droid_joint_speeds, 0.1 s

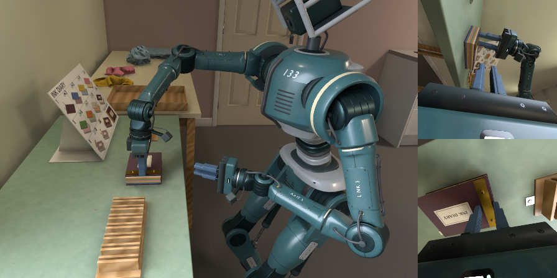R joints 94 16 -114 75 -80 69 -112, 527 -75 51, 0 0 -100, 20 98 0, 26. L joints -9 30 -51 124 -69 -24 -11, 359 3 81, 83 -55 0, 0 0 100, 12. Torso joints 397. Base. Camera 572 801 604, -26 -86 -45, -96 26 5

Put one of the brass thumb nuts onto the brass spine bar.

[0.03, 0.00, 0.02, 0.01, 0.02, 0.04, 0.00, 0.77, 0.00, 0.00, 0.00, 0.00, 0.00, 0.00, 0.00, 0.89, 0.000, 0.000, 0.000, 0.00]
